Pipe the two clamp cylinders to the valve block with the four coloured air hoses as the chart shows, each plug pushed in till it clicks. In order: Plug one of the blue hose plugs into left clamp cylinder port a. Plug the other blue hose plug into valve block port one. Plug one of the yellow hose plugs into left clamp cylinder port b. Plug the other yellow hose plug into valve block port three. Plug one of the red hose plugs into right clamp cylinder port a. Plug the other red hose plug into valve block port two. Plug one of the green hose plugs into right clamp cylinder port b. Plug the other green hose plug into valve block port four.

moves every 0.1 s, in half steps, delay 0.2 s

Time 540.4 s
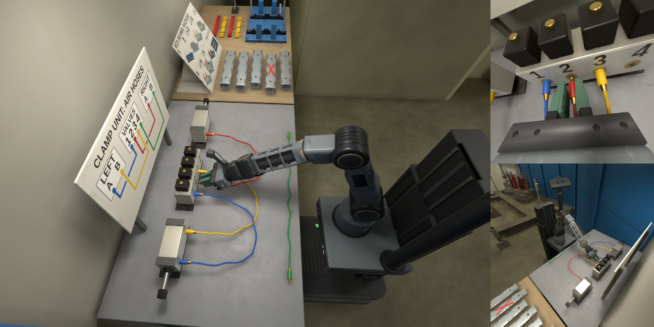C556 R456716373414551499505511599014e572648360

R477498501
R479496502
R477496501
hold
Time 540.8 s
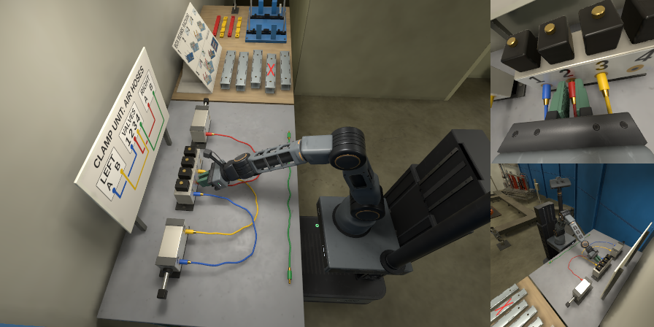C556 R454716373414552499505511599014e570649361

R486498502
R486496502
hold
hold
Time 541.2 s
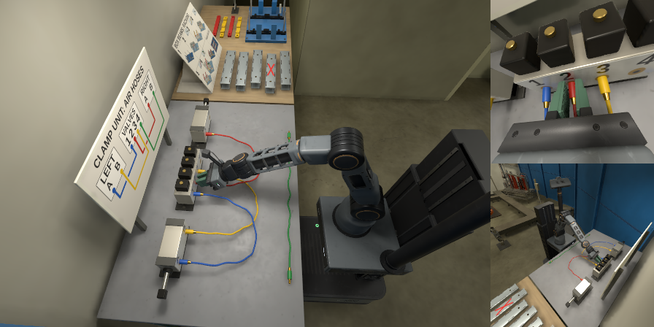C556 R453716373414552499505511599014e569649361

R492498501
R498498501
R501500502
R504500500
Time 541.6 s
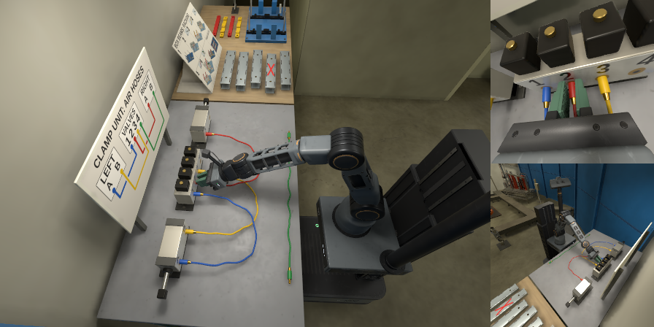C556 R453716373414551499505511599014e569649361

hold
hold
R500498500
hold
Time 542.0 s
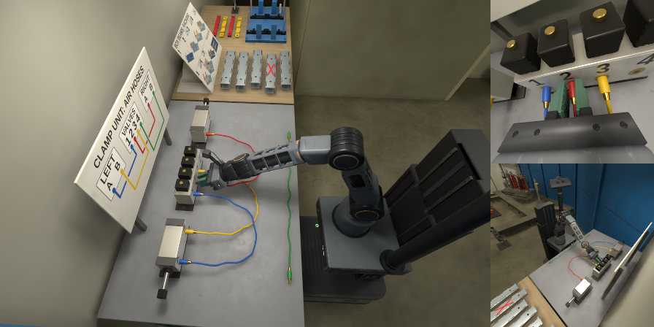C556 R453716373414550499505511599014e570649361

hold
hold
R502500499500500500510
hold
hold
